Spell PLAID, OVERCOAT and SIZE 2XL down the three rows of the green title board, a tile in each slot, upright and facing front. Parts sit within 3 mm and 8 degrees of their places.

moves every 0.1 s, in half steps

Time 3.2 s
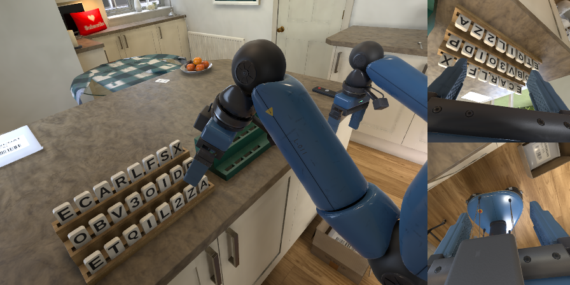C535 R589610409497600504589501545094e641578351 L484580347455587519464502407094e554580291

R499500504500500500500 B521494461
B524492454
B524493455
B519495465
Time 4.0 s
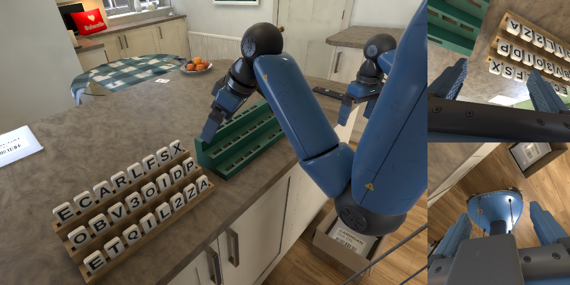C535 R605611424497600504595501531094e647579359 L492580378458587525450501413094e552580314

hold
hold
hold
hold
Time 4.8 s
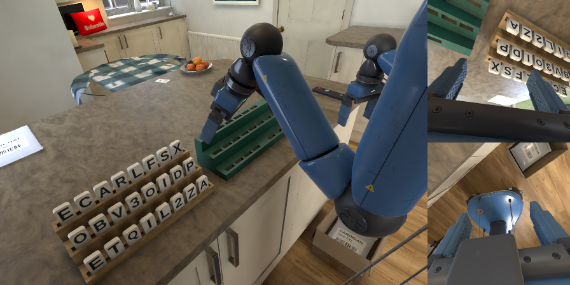C535 R605611424498600504595501531094e647579359 L491580378458587525452502412094e552580314

L493506506502478493460
L488510508505470490500
L481514508509464487460
L475518507508458485464
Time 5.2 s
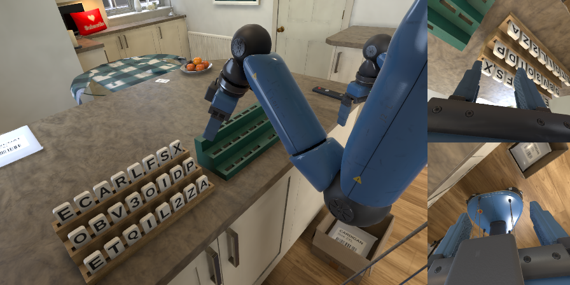C535 R605611425497600504595501531094e647579359 L488583380461590518476509403044e549580318

L469522509510456485500
L462530511509454483500
L456534515508454479500
L455536518508454477500
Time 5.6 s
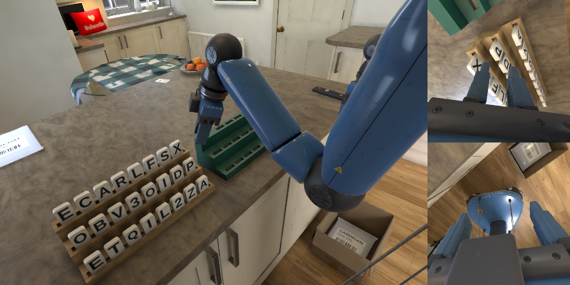C535 R605611424497600504595501531094e647579359 L479590383469594512514517402029e542578325

L457536517506452477500
L462532513506454477500
L469526509508456479500
L477522507509460483500
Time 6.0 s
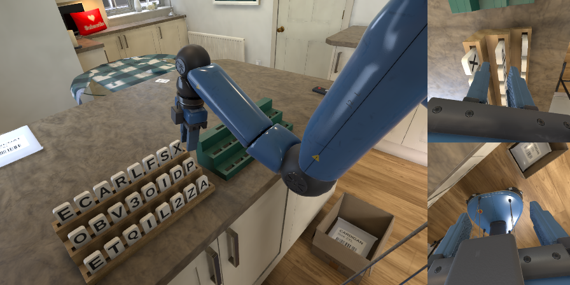C535 R605611425498600504595501531094e647579359 L471597386483598508550516415029e533575331

L483518505508464485500
L488512503506470486500
L495506504507476488500
L498504501505486494500
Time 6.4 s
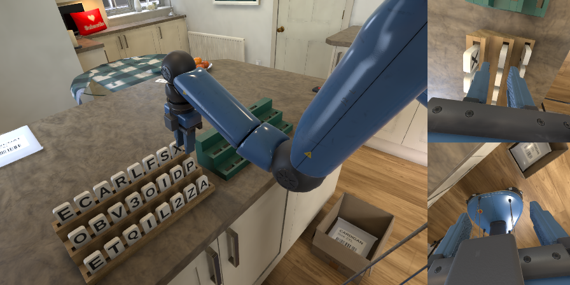C535 R605611424497600504595501531094e647579359 L469600387491599510568514428029e529574333

hold
L502498499500500500500
hold
L500502500
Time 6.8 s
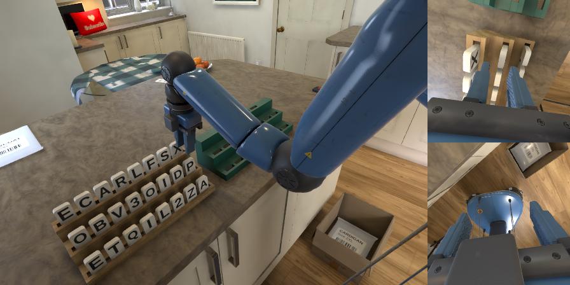C535 R605611424497600504595501531094e647579359 L469600387491599510569514429029e529574333

L500514500497500497500
L502530499491500492500
L500550500488500489500
L500566500486500488500
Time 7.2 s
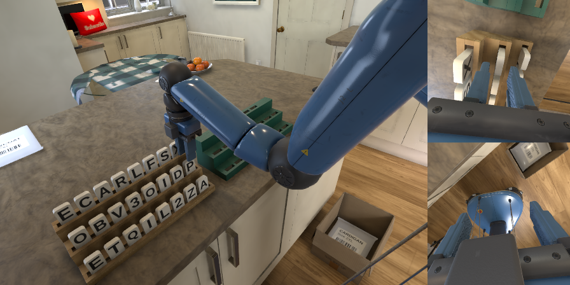C535 R605611424497600504595501531094e647579359 L469609387497600503569504428029e528573334

L500556500491500490500
L500536500497500497470
L500518500
L504508499
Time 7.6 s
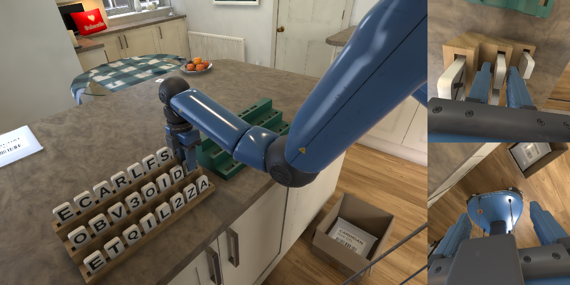C535 R605611424498600504595501531094e647579359 L469616387500600500569500428020e527573335

hold
L500500500
hold
hold
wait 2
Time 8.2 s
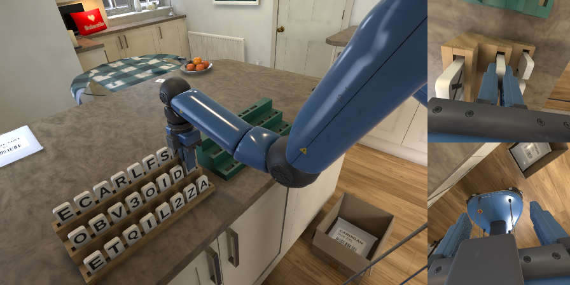C535 R605611424497600504595501531094e647579359 L469616387500600500569500428011e528573335

L501488498506500507500
L503472497512500511500
L506448498514500512500
L510430505514500512500
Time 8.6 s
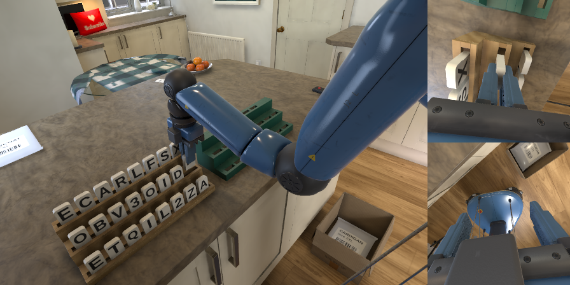C535 R605611424498600504595501531094e647579359 L470608387492599509569512428011e531575331

L521428527509500510500
L533438555504500505500
L548456584502500501500
L560472603502500501500
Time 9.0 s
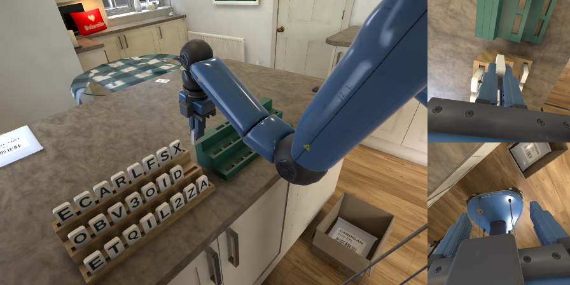C535 R605611424498600504595501531094e647579359 L479596401488598512568517429011e531573337

L564480608500500500500
L562484605499500496500
L553492593496500495500
L541500575494500493500
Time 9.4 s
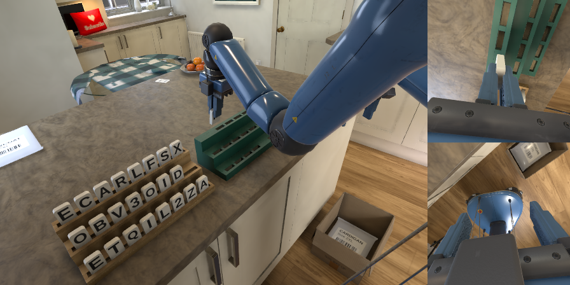C535 R605611425498600504595501531094e647579359 L492593423490599509569514429011e532568351

L525508549493500490500
L512512526491500490500
L503510510494500493500
hold
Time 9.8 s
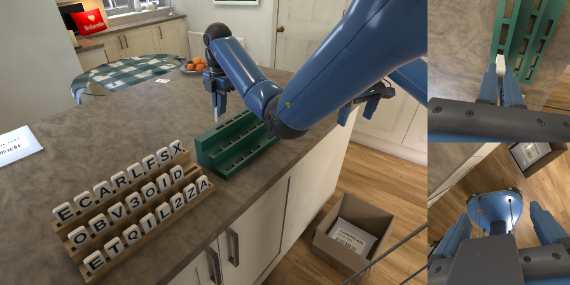C535 R605611425498600504595501531094e647579359 L494596429496600504569506428011e530563359

hold
hold
L498510501497500497500
L496524501493500492500
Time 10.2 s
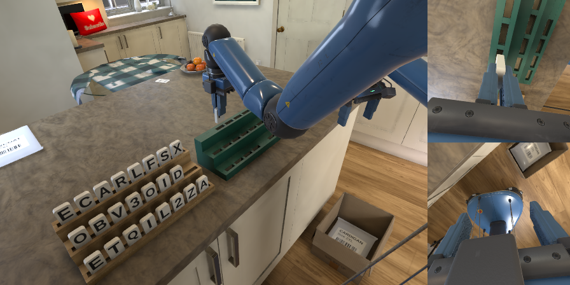C535 R605611424497600504595501531094e647579359 L494597428498600502570503428011e530563359

L494530502494500493500
L496532501
L500528500
L502522499500500500500
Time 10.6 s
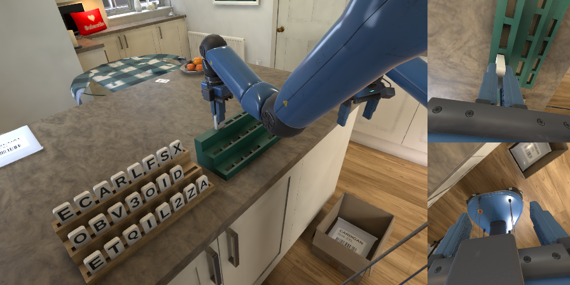C535 R605611424498600504595501531094e647579359 L493603429500600500570500428011e529562359

L502518499
L502524499
L498520501
hold
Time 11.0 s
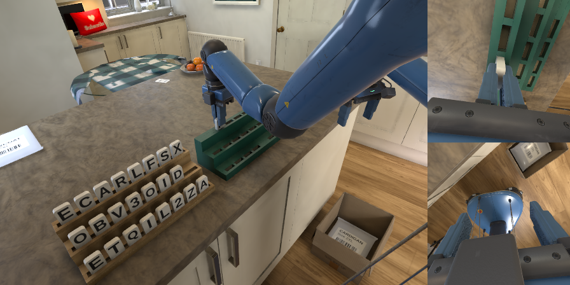C535 R605611425498600504595501531094e647579359 L494606429500600500570500428011e529563359

hold
hold
L500500500500500500519
hold
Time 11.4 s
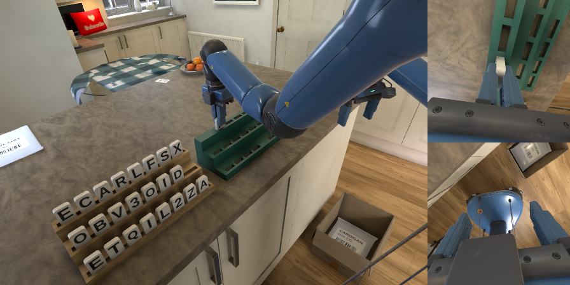C535 R605611424497600504595501531094e647579359 L494606429500600500570500428011e529563359

hold
hold
L500500500
hold
L500496500501500502500
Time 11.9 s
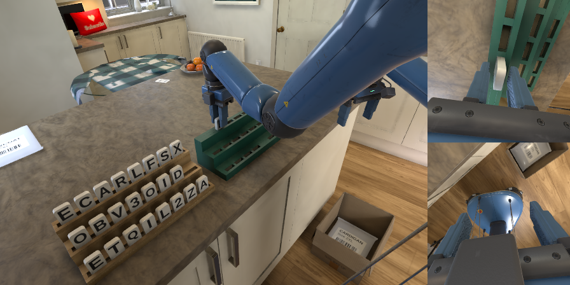C535 R605611424498600504595501531094e647579359 L493607429500600500570500428030e529563359

L500488500506500505500
L498476499509500510500
L488458489509500510500
L478446475509500508500
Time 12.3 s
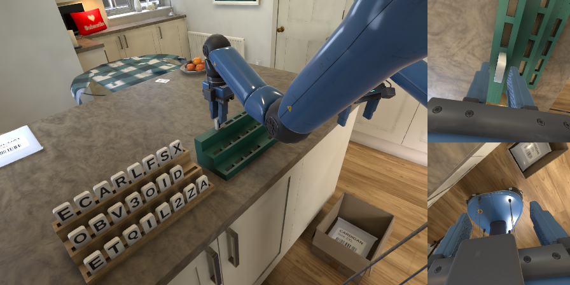C535 R605611425498600504595501531094e647579359 L492601428495600505569508428030e531565356

L455452453508500506500
L432468433506500505500
L418484420503500503500
L412494415501500504500
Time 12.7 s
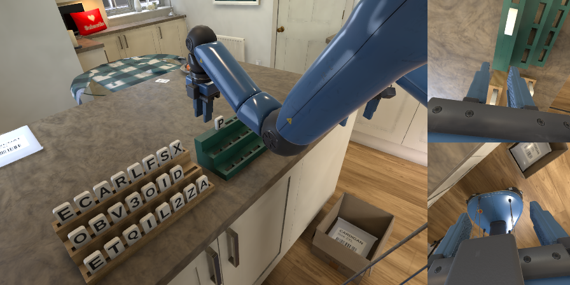C535 R605611424497600504595501531094e647579359 L479593414491599511569514429030e527567349

L412496414
L412494414
L412494414
L412496414
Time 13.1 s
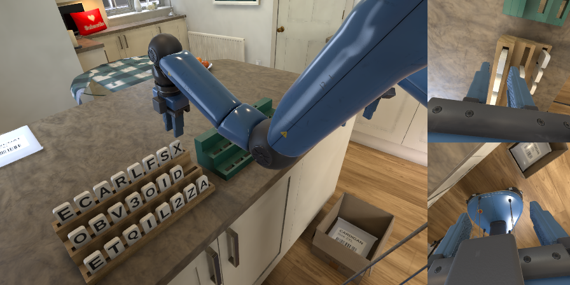C535 R605611424497600504595501531094e647579359 L459592395490599511569515429030e519568341

L414496413
L417498418498500499500
L429504429494500495500
L444508444491500492500
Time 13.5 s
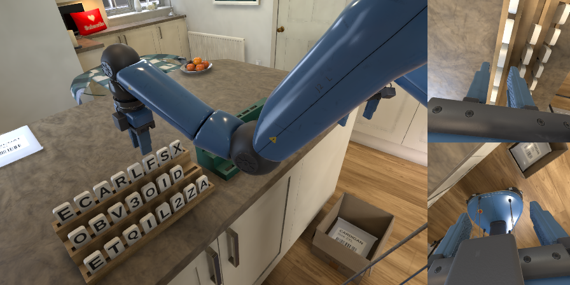C535 R605611424497600504595501531094e647579359 L440592377492599509569512429030e510565336

L464514465489500491500
L483514484489500493500
L494508495493500496500
L500502500498500499500
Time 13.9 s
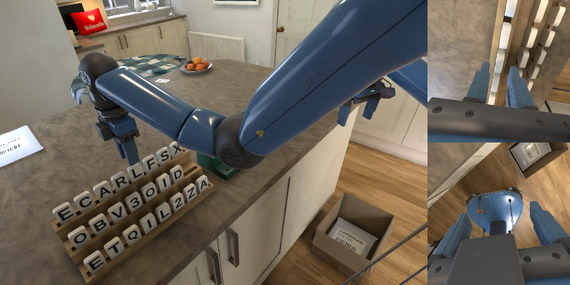C535 R605611424498600504595501531094e647579359 L435595372498600502569503428030e504561336

hold
hold
L502508499499500498500
L502522499498500499500
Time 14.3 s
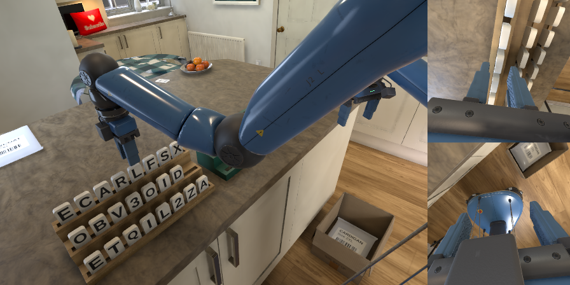C535 R605611424497600504595501531094e647579359 L435596372499600502569502428030e504561336

L500536500498500499500
L500542500497500497500
L500536500
L500524500500500500470
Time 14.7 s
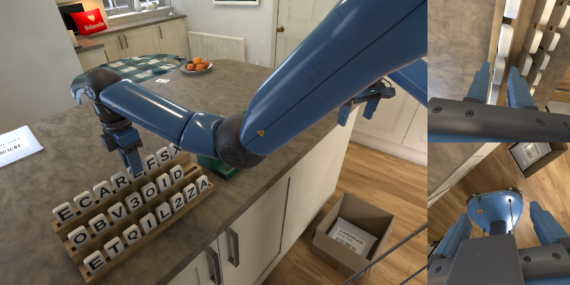C535 R605611424498600504595501531094e647579359 L435604372500600500569500428030e505561336

L502514499
L500506500
L500502500
hold
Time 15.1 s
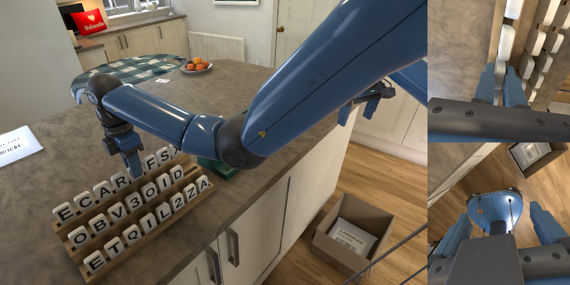C535 R605611424497600504595501531094e647579359 L435606372500600500569500428011e505562336

hold
hold
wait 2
L501488498506500507500
L503472497512500511500
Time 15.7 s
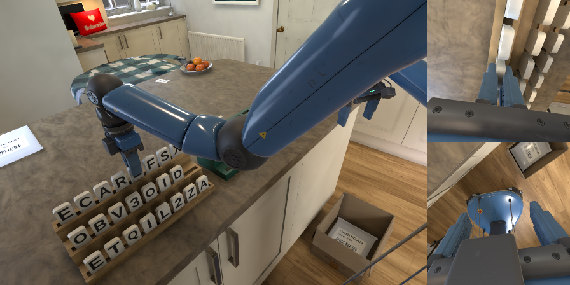C535 R605611424498600504595501531094e647579359 L435605372498600502569503428011e506563335

L507450496515500514500
L507430496518500518500
L508422498518500518500
L516426506517500516500
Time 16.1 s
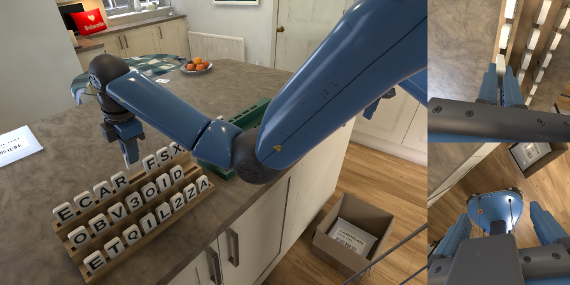C535 R605611424498600504595501531094e647579359 L437591371485598515568521430011e511567332

L533444528512500511500
L553466553506500505500
L574486572502500501500
L588500585502500501500
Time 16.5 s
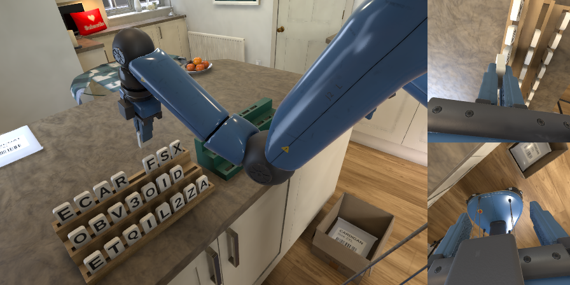C535 R605611424498600504595501531094e647579359 L448583382480596521566529431011e517569334

L591504590
L591504588
L591502588499500498500
L591504588499500496500
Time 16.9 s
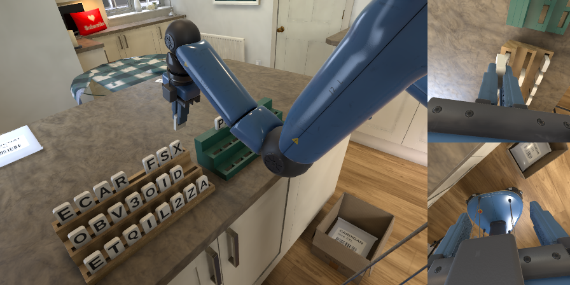C535 R605611424498600504595501531094e647579359 L469584402479596521566529431011e527571341

L589504588499500496500
L589504588497500497500
L589504588497500497500
L586504585499502496500
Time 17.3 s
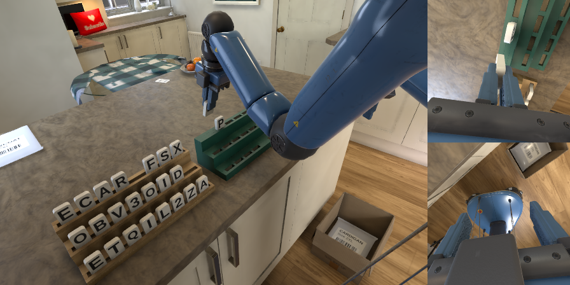C535 R605611424498600504595501531094e647579359 L489585421481597518567526431011e533569350

L574508574496502493500
L557514558491500490500
L534516538490500488500
L514516519490500488500
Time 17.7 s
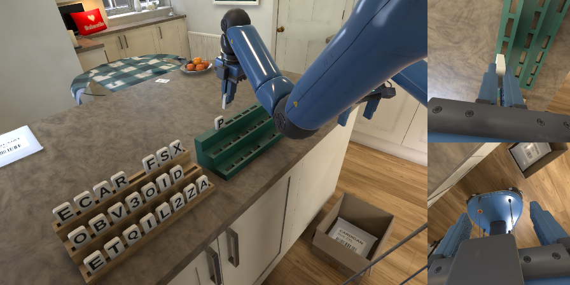C535 R605611425497600504595501531094e647579359 L502588435488598512568517429011e535564360

L502510506
hold
hold
L502498499
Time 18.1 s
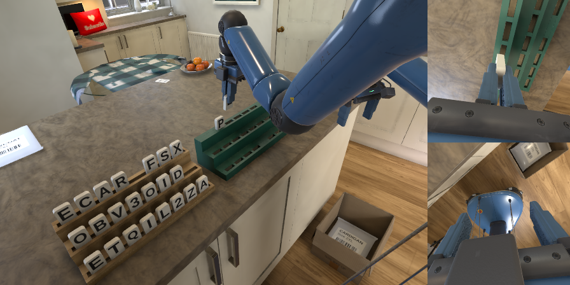C535 R605611424498600504595501531094e647579359 L502589436491599510569514429011e534562361

hold
L500500500
L498506501498500499500
L498516501494500495500
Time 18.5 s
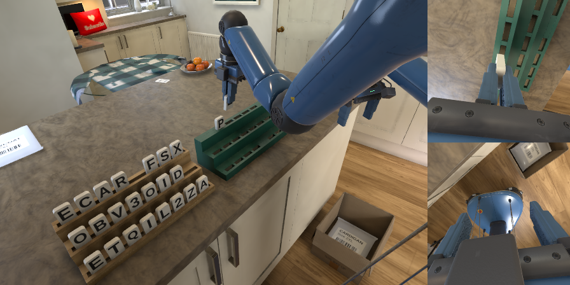C535 R605611424497600504595501531094e647579359 L502590436491599509569513429011e534562362

L499530502491500490500
L497548503487500485500
L497552503488500489500
L499542502494500495500
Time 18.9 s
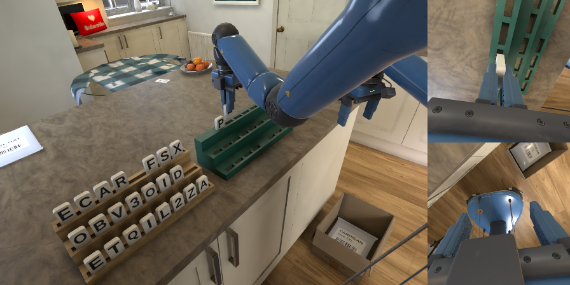C535 R605611424498600504595501531094e647579359 L502599436499600500570500428011e532559365

L501528502
L502520499
L501518498
L501518498
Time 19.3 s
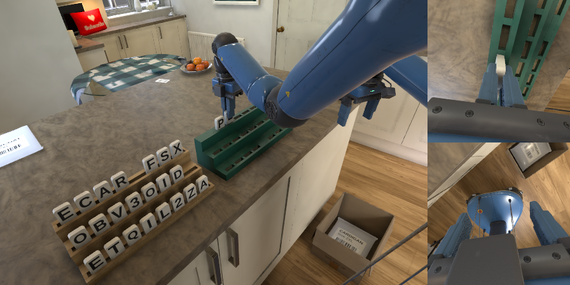C535 R605611424497600504595501531094e647579359 L502605437500600500570500428011e532560364

L500512500
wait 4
L500500500500500500519
hold
hold
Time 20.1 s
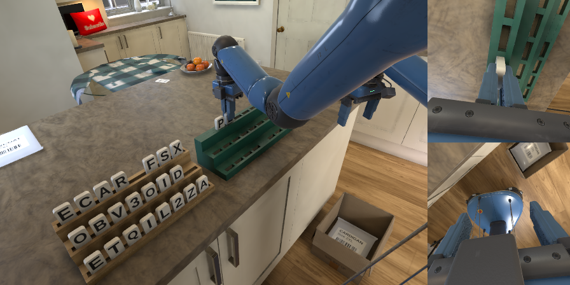C535 R605611424497600504595501531094e647579359 L502606437500600500570500428011e532560364

hold
hold
hold
hold
hold
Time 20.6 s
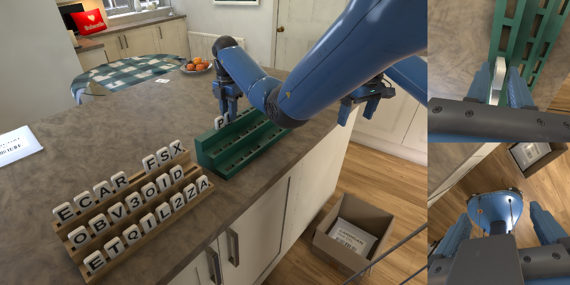C535 R605611424498600504595501531094e647579359 L502606437500600500570500428030e532560364

L500494500502500501500
L500482500506500505500
L498466494509500508500
L496452487509500508500
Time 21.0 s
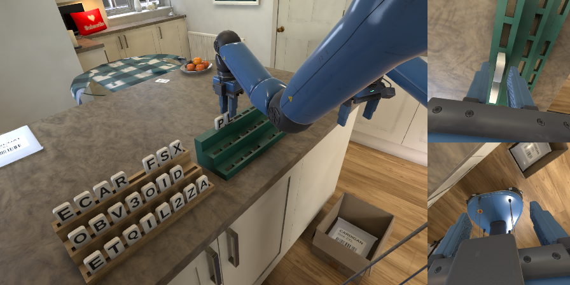C535 R605611425498600504595501531094e647579359 L501601436496600505569507428030e533562362

L487456464507500508500
L475474437506500507500
L463494411506500505500
L455510390503500503500
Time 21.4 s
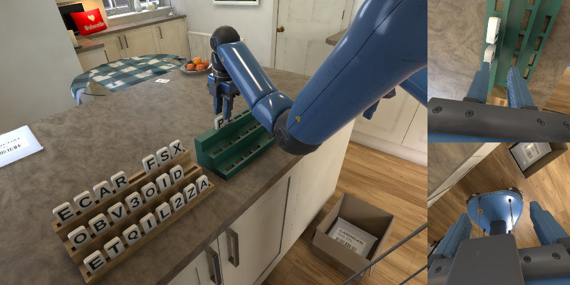C535 R605611425497600504595501531094e647579359 L495596420491599510569513429030e534568351

L453518383
L454520380501500502500
L455520382
L455522384498500501500
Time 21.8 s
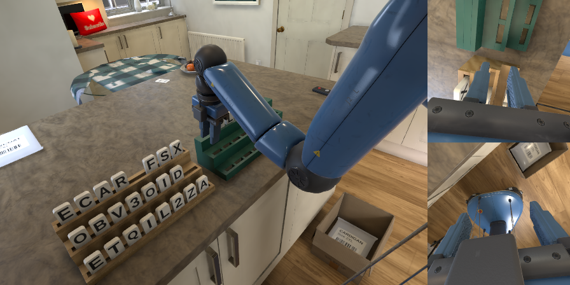C535 R605611424497600504595501531094e647579359 L485601394490599511569515429030e536576333

L459526397496500499500
L467534416495500497500
L477536444494500495500
L488532472491500492500
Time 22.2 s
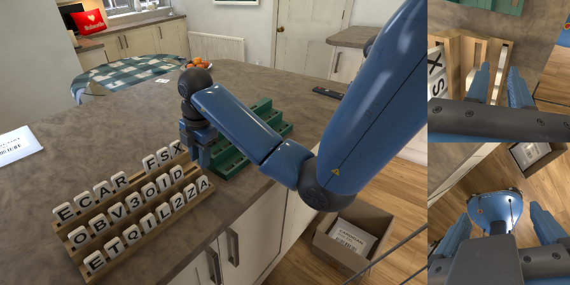C535 R605611424497600504595501531094e647579359 L478608378493599508569510428030e539578325

L495520489491500492500
L499508498
hold
L502498499498500501500
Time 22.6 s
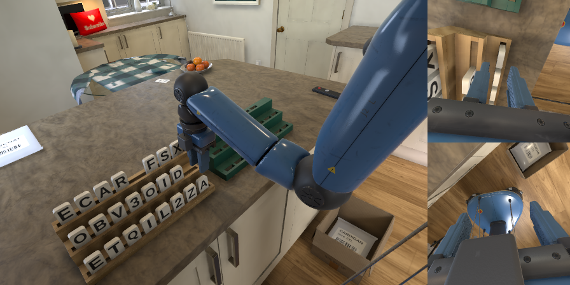C535 R605611425498600504595501531094e647579359 L478610378496600505569506428030e538577325

hold
L500500500
L500508500
L500522500497500497500
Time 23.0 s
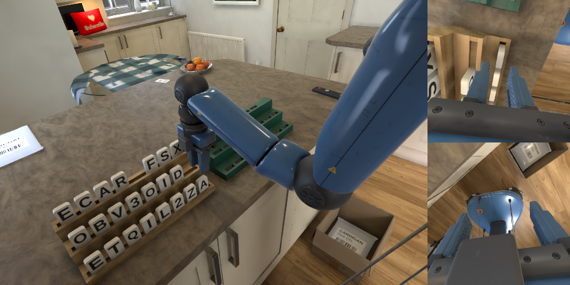C535 R605611424498600504595501531094e647579359 L478611377496600504569505428030e538577325

L499542498496500495500
L499560498494500495500
L501562498494500495500
L500546500
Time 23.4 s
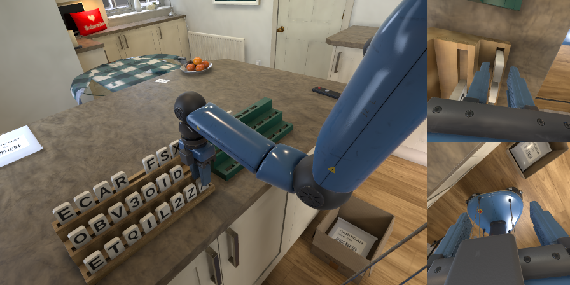C535 R605611424498600504595501531094e647579359 L478623377500600500569500428030e538577325

L500526500500500500470
L502512499
L500506500
L500502500
